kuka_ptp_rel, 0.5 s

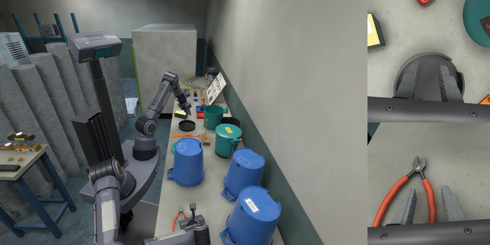R joints 53 84 70 86 128 -82 -94, 428 -153 28, -39 61 -69, 85 53 -1, 36. L joints 58 29 -32 85 45 42 131, 202 727 112, 30 22 -93, 87 -47 17, 29. Torso joints 587. Base. Camera 546 -633 908, -23 81 -54, 96 28 0

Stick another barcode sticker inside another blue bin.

L: PTP_REL {A1 8.76, A2 9.62, A3 -0.31, A4 -12.27, A5 9.03, A6 -10.20, A7 1.40}
